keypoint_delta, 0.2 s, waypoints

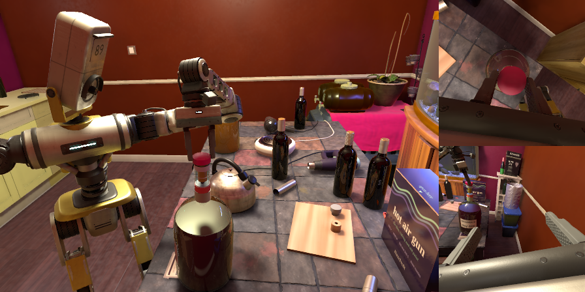R -653 216 531, 95 13 -29, -22 -40 -89, 110. L -60 303 653, 4 95 -32, -97 -4 -23, 46. Base. Camera 707, -2 39 92, 100 5 0

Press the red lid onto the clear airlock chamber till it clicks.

R500500500 L500520498509500502491500498
